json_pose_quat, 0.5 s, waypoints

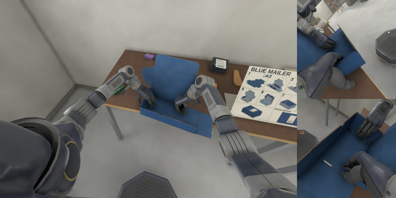R 550 -57 797, -13 -27 -96, 0 96 -27, 0, tips 20 39 123, 21 52 125, 4 47 123, -12 43 120, -28 49 109. L 538 182 802, 0 0 -100, 10 99 0, 64, tips 16 -10 125, 20 -91 126, 4 -88 126, -12 -87 121, -27 -87 109. Base. Camera 102 23 1437, 59 18 -78, 30 -96 0
{"right": {"position": [0.550, -0.057, 0.797], "rotation": [0.064, -0.007, -0.989, 0.136], "gripper": 0.000, "thumb": [0.020, 0.039, 0.123], "index": [0.021, 0.052, 0.125], "middle": [0.004, 0.047, 0.123], "ring": [-0.012, 0.043, 0.120], "little": [-0.028, 0.049, 0.109]}, "left": {"position": [0.538, 0.182, 0.802], "rotation": [0.001, 0.052, 0.999, 0.001], "gripper": 0.064, "thumb": [0.016, -0.010, 0.125], "index": [0.020, -0.091, 0.126], "middle": [0.004, -0.088, 0.126], "ring": [-0.012, -0.087, 0.121], "little": [-0.027, -0.087, 0.109]}, "base": [0.000, 0.000, 0.000]}

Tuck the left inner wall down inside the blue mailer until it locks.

{"right": {"position": [0.546, -0.063, 0.781], "rotation": [0.081, -0.007, -0.984, 0.157], "thumb": [0.021, 0.073, 0.104], "index": [0.019, 0.032, 0.115], "middle": [0.005, 0.041, 0.119], "ring": [-0.012, 0.042, 0.119]}, "left": {"position": [0.539, 0.182, 0.801], "rotation": [0.000, 0.052, 0.999, 0.001], "gripper": 0.051, "thumb": [0.016, -0.018, 0.125], "index": [0.020, -0.084, 0.126], "middle": [0.004, -0.079, 0.125], "ring": [-0.012, -0.085, 0.121], "little": [-0.027, -0.083, 0.109]}}
